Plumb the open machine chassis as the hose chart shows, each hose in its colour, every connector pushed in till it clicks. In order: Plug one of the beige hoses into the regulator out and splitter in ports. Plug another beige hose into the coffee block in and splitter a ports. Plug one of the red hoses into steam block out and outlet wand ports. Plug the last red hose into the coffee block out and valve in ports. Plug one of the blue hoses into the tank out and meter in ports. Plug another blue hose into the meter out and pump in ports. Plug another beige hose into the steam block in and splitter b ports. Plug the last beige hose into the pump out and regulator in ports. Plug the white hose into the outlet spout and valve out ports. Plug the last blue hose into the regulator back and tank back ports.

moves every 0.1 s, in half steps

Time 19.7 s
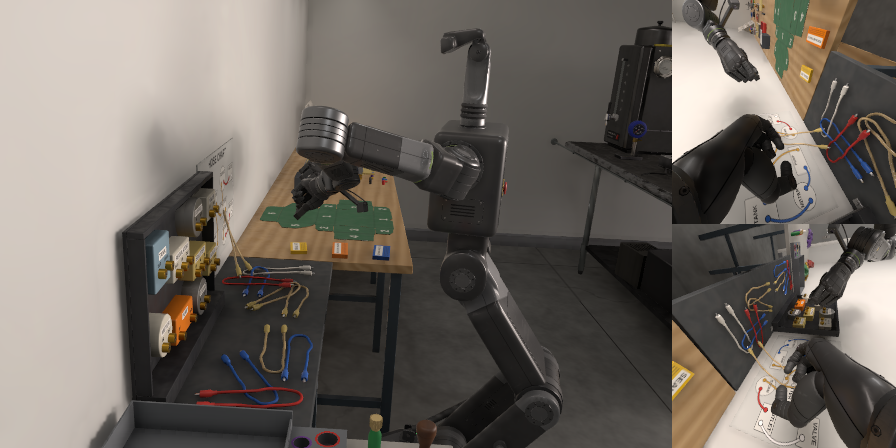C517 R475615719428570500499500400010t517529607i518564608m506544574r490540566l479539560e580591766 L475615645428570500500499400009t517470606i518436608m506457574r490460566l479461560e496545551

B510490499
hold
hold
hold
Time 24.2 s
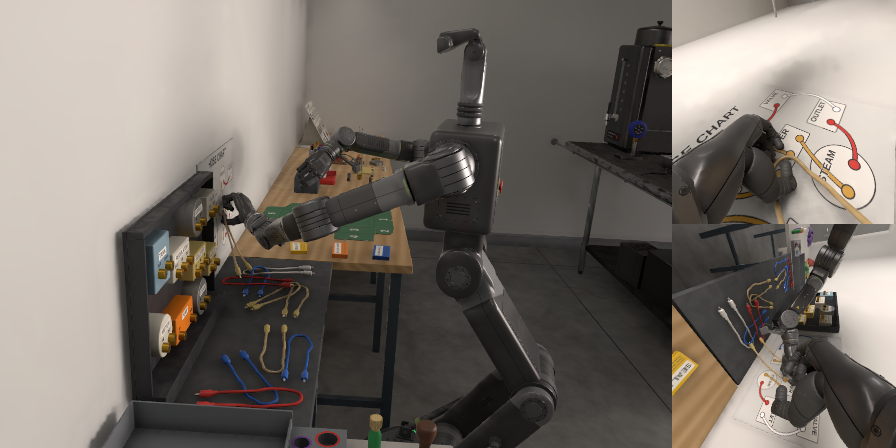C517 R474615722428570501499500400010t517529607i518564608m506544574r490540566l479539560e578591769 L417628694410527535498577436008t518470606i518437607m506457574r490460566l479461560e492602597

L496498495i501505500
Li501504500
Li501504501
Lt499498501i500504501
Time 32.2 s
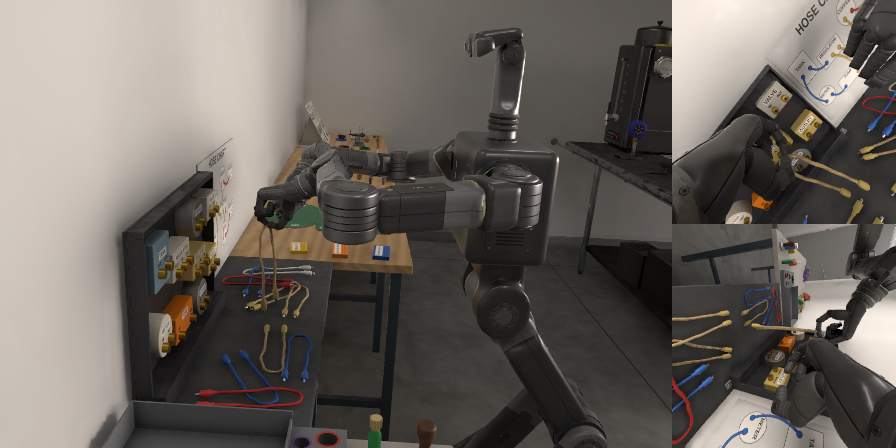C517 R464615638430570483524500403010t517529607i518564608m506543574r490540566l479539560e553591709 L463606587467594497589530465000t519463607i522448609m507455562r490457556l478458551e510570500

hold
hold
hold
L485498504503498500500
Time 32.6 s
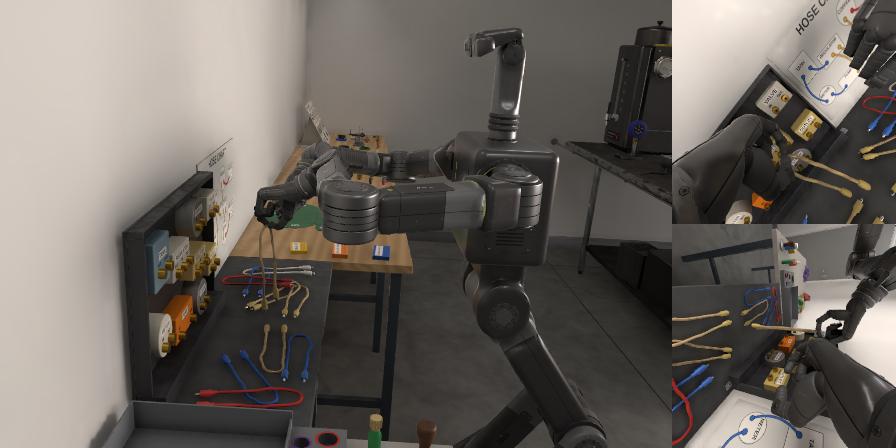C517 R464615638430570483524500403010t517529607i518564608m506543574r490540566l479539560e553591709 L463606587467594497589530465000t519463607i522448609m507455562r490457556l478458551e510570500

L467500511506496499500
L452504514511492496500
L447510518518486496500
L448520516522482497500
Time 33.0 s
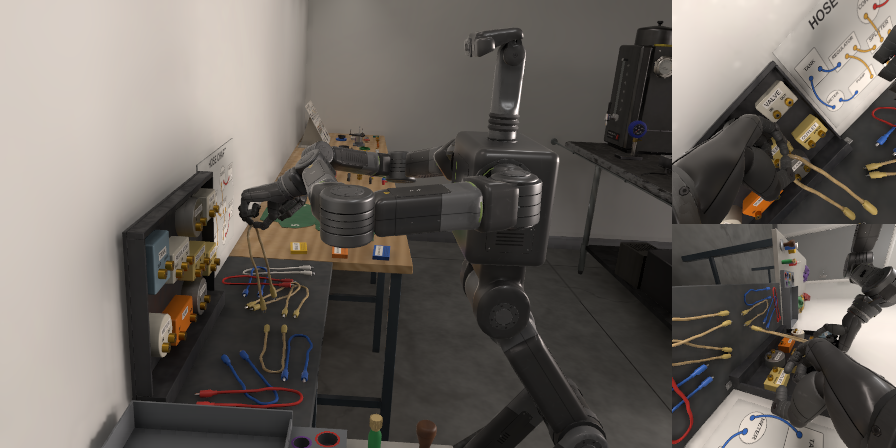C517 R464615638430570483524500403010t517529607i518564608m506543574r490540566l479539560e553591709 L452608591470595504592530475000t519463607i522448609m507455562r490457556l478458551e509572504

L458532516522482497500t499490494i499510494
L487546510520484497500t500488493i500511492e500536513
L518556506516488499500t499491495i499508495e504538505
L553546499
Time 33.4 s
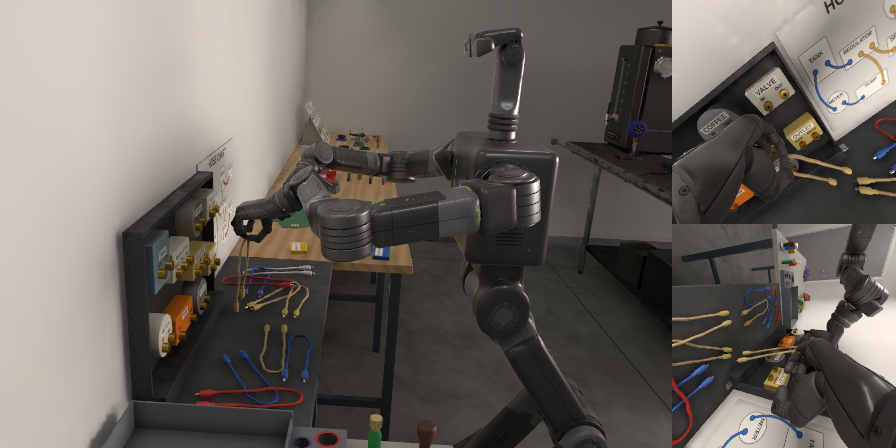C517 R464615638430570483524500403010t517529607i518564608m506543574r490540566l479539560e553591709 L451618594471595512594531488000t518463607i519448609m507455562r490457556l478458551e509580507

L578532496
L588526495
L588534495i502509494e509524492
L581540495t501489494i502510493e508524496
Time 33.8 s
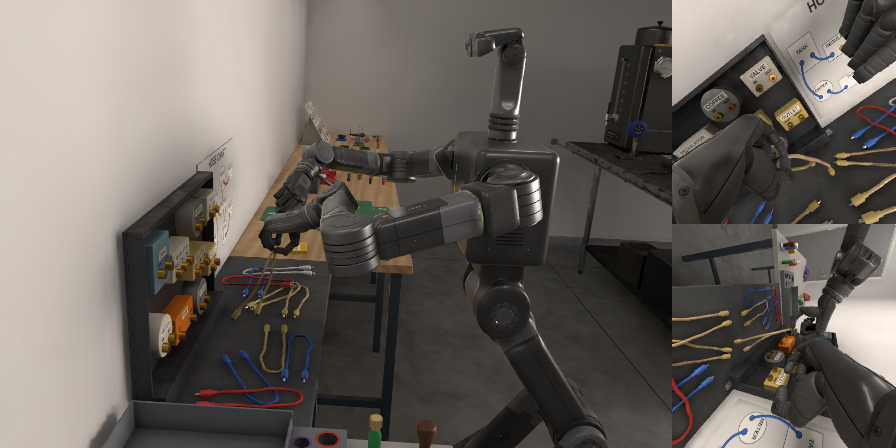C517 R464615638430570483524500403010t517529607i518564608m506543574r490540566l479539560e553591709 L469625593470595513594532488000t518463607i519448609m507455562r490457556l478458551e511586504

L577546497498500496500t501487493i503512492e507530500
L574554498497500490500t501486491i503513490e509536502
L570558497498500486500t501490494i502509493e509536504
L565566496499500482500t501491495i502508495e510536503
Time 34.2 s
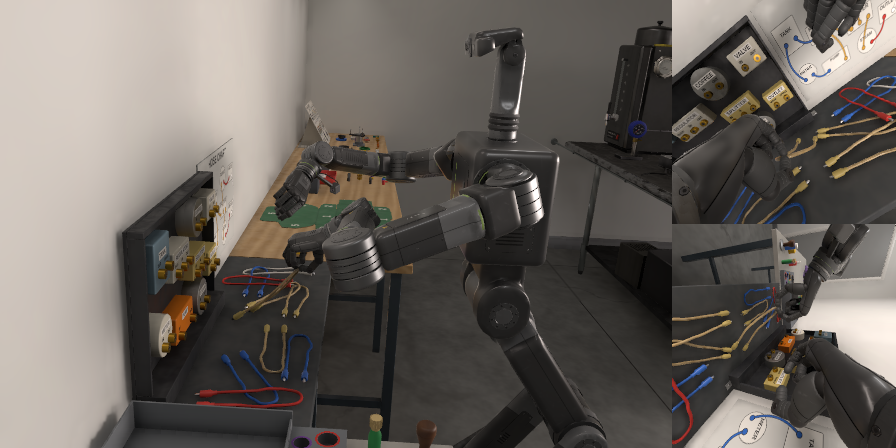C517 R464615638430570483524500403010t517529607i518564608m506543574r490540566l479539560e553591709 L483637593477597512596525488000t518463607i519448609m507455562r490457556l478458551e513593504

L560570497499500482500e512538504
L551574498497500480500t500491495e514536505
L544578498498500479500e515536504
L535582496497500478500
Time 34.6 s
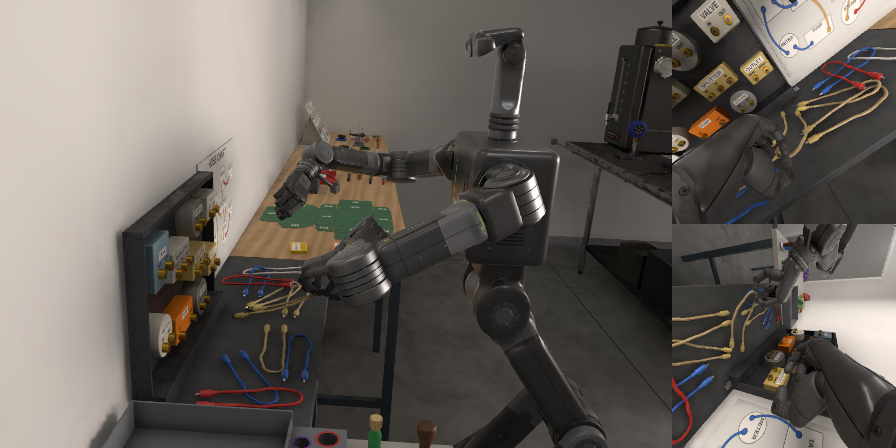C517 R464615638430570483524500403010t517529607i518564608m506543574r490540566l479539560e553591709 L494653593491599510599510488000t519463607i522448609m507455562r490457556l478458551e516600505

L528582496497500478500
L520576497499502484500
L514564498499502492500e512526504
L508550499500500497500e508518506
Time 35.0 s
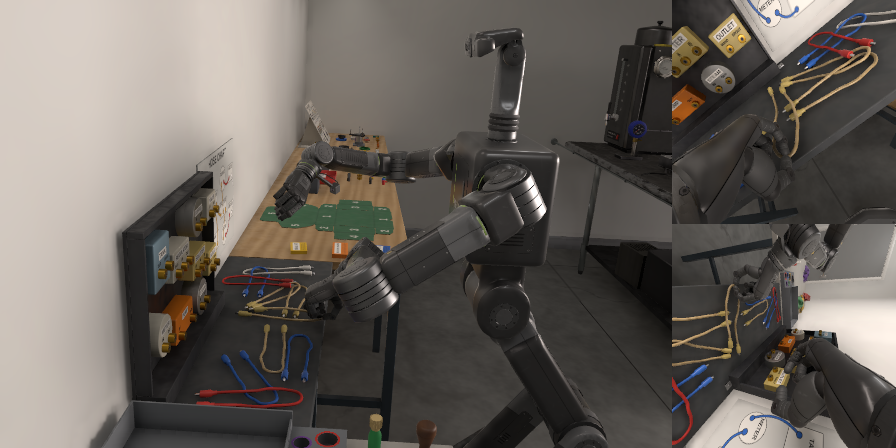C517 R464615638430570483524500403010t517529607i518564608m506543574r490540566l479539560e553591709 L498668592501600508599500487000t519463607i522448609m507455562r490457556l478458551e519608506

L503534500
L503518500
L502506497
hold
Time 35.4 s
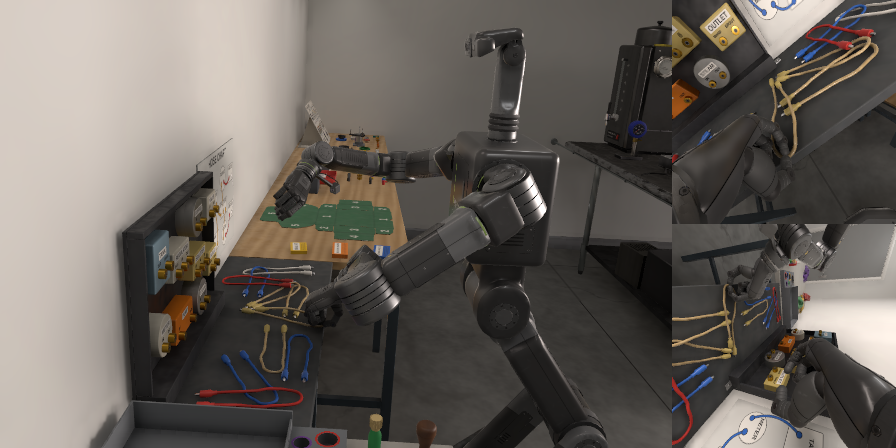C517 R464615638430570483524500403010t517529607i518564608m506543574r490540566l479539560e553591709 L498672592501600509599500487000t519463607i522448609m507455562r490457556l478458551e520610506

L501498498
hold
L500488500
L500472500
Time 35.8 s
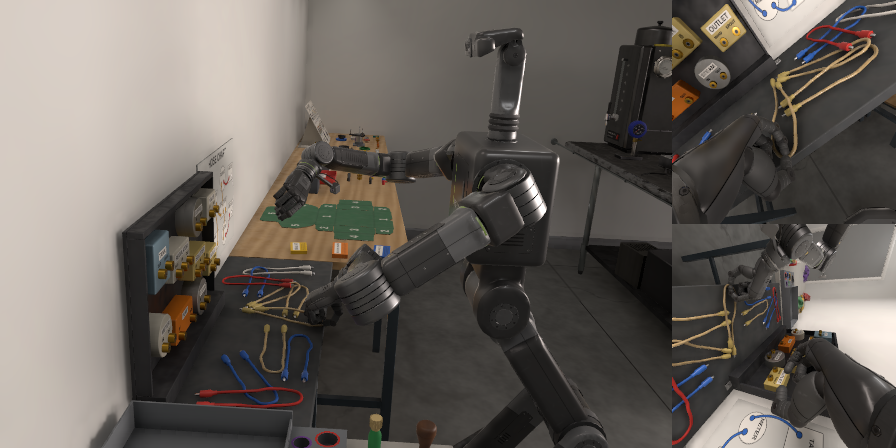C517 R464615638430570483524500403010t517529607i518564608m506543574r490540566l479539560e553591709 L498671593501600509599500487000t519463607i522448609m507455562r490457556l478458551e520609506

L497452500
L495436504501500506500e483470500
L488422506502500511500
L481414506502500517500
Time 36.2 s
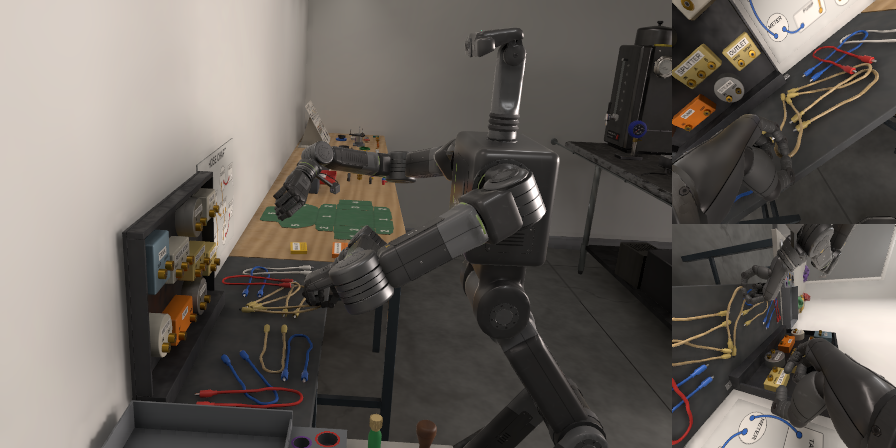C517 R464615638430570483524500403010t517529607i518564608m506543574r490540566l479539560e553591709 L495657594496599510599506488000t519463607i522448609m507455562r490457556l478458551e517604506

L474410505503500520500
L465410507502500521500e479458505
L458416506502502521500e480454507
L450420507503500520500e482456504
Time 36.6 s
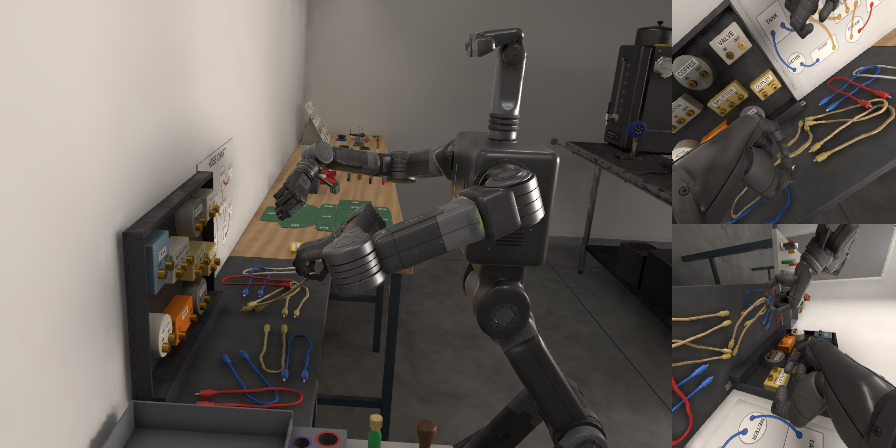C517 R464615638430570483524500403010t517529607i518564608m506543574r490540566l479539560e553591709 L487639595481598511597520487000t519463607i522448609m507455562r490457556l478458551e513596507

L445426507502500517500
L440430508502500517500
L434434506502500514500
L428440506e488462506
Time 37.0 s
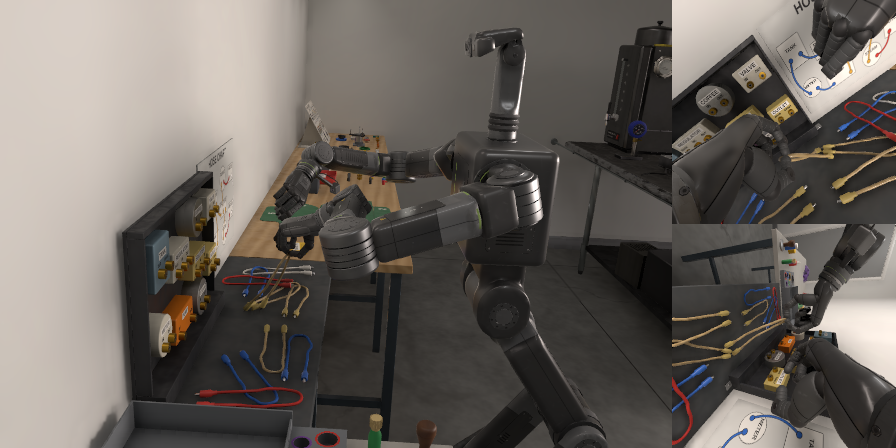C517 R464615638430570483524500403010t517529607i518564608m506543574r490540566l479539560e553591709 L473626597471595512595530488000t519463607i522448609m507455562r490457556l478458551e511589508

L425448507e488462509
L420452508e489466514
L421456499e492468511
L425458484t499490494i499509494
